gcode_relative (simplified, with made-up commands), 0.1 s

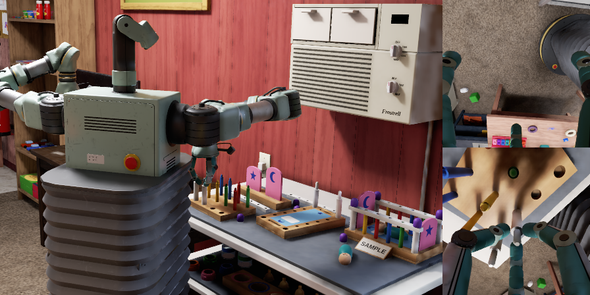R 401 -124 116, 0 0 -100, -90 44 0, 20, tips 0 -18 147, 16 9 147, -15 9 147. L 370 372 288, 0 0 -100, 0 -100 0, 142, tips 0 82 147, 71 -41 147, -71 -41 147. Base. Camera -1393 -652 669, 94 25 -23, 26 -97 2

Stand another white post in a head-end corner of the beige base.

T1 G91 G1 X-0.8 Y-0.3 Z-1.4 A0.0 B0.0 C0.0 S13.3
T1 M100 (thumb) 0.0 4.6 0.1
T1 M100 (index) -4.6 -3.1 0.3
T1 M100 (middle) 3.6 -2.6 0.7
